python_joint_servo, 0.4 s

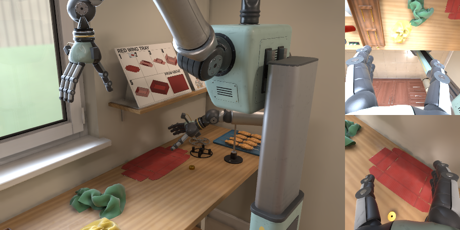R joints -18 19 -9 114 -26 -30 89, 493 -117 162, 70 45 -55, 66 -71 25, 126, tips 0 -75 145, 23 74 147, 0 74 147, -23 74 147. L joints 19 135 -11 127 -71 41 -149, 318 460 542, 0 0 -100, 0 -100 0, 126, tips 0 76 145, 23 -74 147, 0 -74 147, -23 -74 147. Torso joints 927. Base. Camera -466 955 757, 64 -71 -31, -74 -67 0
right.servo_j([-0.315, 0.324, -0.160, 1.982, -0.462, -0.525, 1.560])
right.gripper.move(0.126)
right.move_thumb(0.000, -0.075, 0.145)
right.move_index(0.023, 0.074, 0.147)
right.move_middle(0.000, 0.074, 0.147)
right.move_ring(-0.023, 0.074, 0.147)
left.servo_j([0.332, 2.358, -0.184, 2.210, -1.247, 0.717, -2.592])
left.gripper.move(0.126)
left.move_thumb(0.000, 0.076, 0.145)
left.move_index(0.023, -0.074, 0.147)
left.move_middle(0.000, -0.074, 0.147)
left.move_ring(-0.023, -0.074, 0.147)
torso.move(0.927)
base.move(0.000, 0.000, 0.000)

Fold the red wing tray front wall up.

right.servo_j([-0.376, 0.322, -0.096, 1.983, -0.392, -0.466, 1.557])
left.servo_j([0.329, 2.358, -0.182, 2.209, -1.246, 0.717, -2.591])
